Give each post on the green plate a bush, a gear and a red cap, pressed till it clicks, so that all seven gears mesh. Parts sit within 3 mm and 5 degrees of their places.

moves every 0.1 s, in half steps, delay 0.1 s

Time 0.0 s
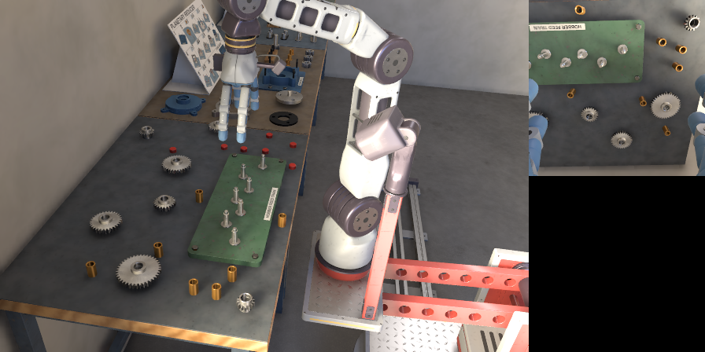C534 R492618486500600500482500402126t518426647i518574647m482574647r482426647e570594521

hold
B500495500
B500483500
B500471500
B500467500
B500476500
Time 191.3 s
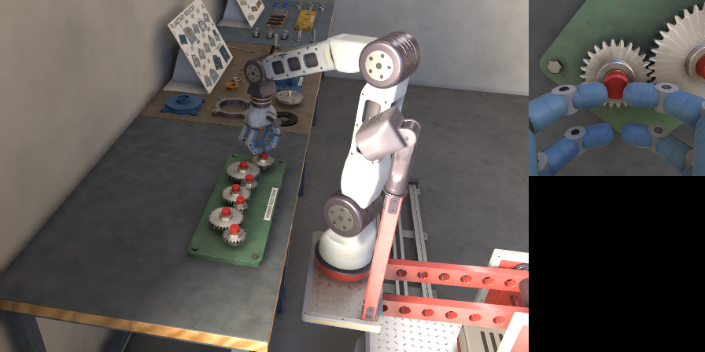C534 R504687571500600500419500441009t519487631i518512631m482510631r482489631e573595515

Rt500504500i500495500m500495500r500505500
R500502500t500504500i500495500r500504500
R500504500t500505500i500495500m500498499
R500508500t500505500i500497500r500503499
R500512500t500504497i500494496m500492495r500508495
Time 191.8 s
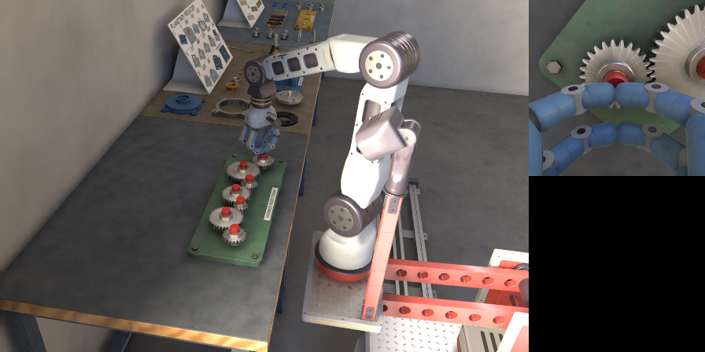C534 R504688571500600500419500441000t519493632i518506631m482506632r482493632e573595515

R500518500t500502498i500496497m500494497r500506497
R500534500t500507495i500487492m500486491r500514492
R500546500t500512492i500480487m500478483r500522484
R500544498t500515492i500476485m500474479r500526479
Rt500514494i500477488r500525480
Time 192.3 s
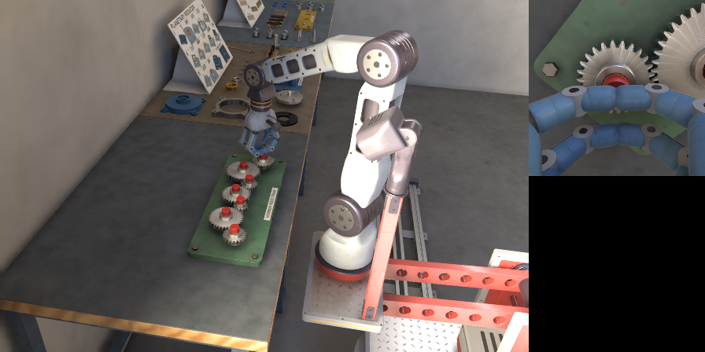C534 R504690571500600499419499441000t519494625i518506625m482505631r482495630e572594516

Rt500514495
R500534500
R500508500
R497482496504498501500
R478476477504488501500t500515492i500477485
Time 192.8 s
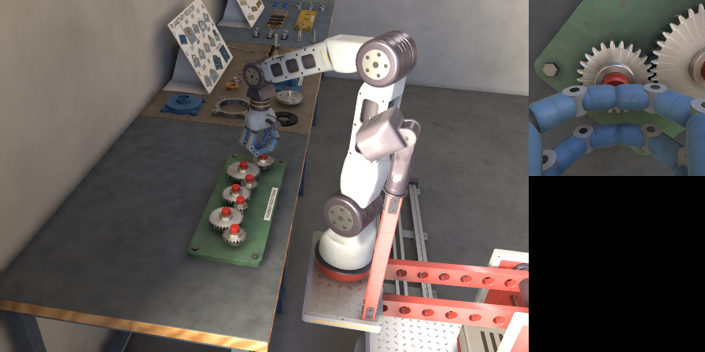C534 R504689571500600499419499441000t519494628i518504628m482505631r482495630e572595516

R459482457502478502500
R448492451500474500500t500515489i500477482
R448496451500474500500
R455502456500476500500
R464508463500480502500
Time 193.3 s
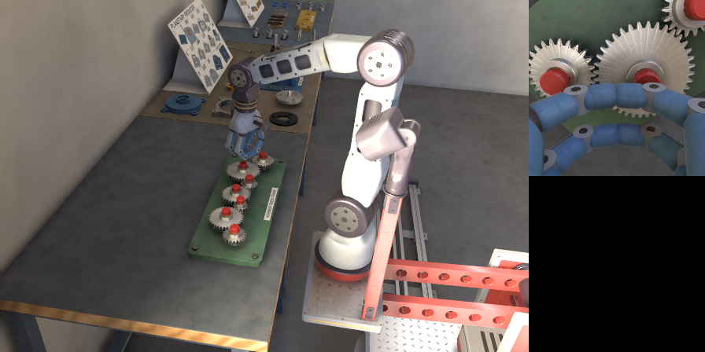C534 R493686560501600500433501426000t519495629i518504629m482505631r482495630e572595517

R479516479
R493524493498496500500t500511492i500482487m500480485r500520485
R500536500t500507495i500488492m500486490r500514490
R502542500i500487492m500485489
R502542500t500513493i500480487m500477482r500522482
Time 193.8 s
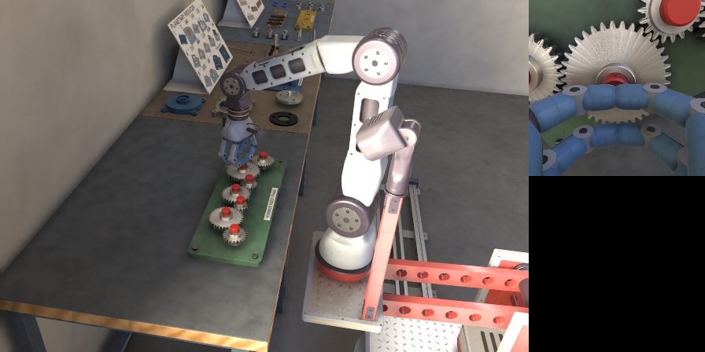C534 R489690556500600500439500421000t519494626i518505626m482505631r482495630e569594519

Rt500514494i500478488m500476479r500524480
Rt500514495
R502532500i500477489m500475480r500525480
R502506500
R503480493502498502500
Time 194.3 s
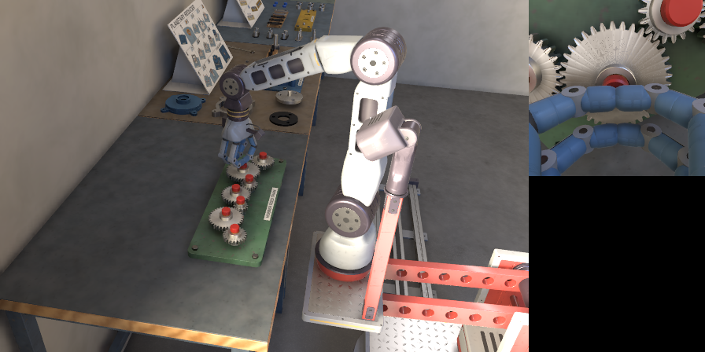C534 R489690556501600499439500421000t519494626i518505626m482505630r482495630e568594519

R510476460503482504500t500515492i500477485
R515482425502466502500
R518496417502464502500t500515489i500477482
R516508431500470500500
R510516460498482500500
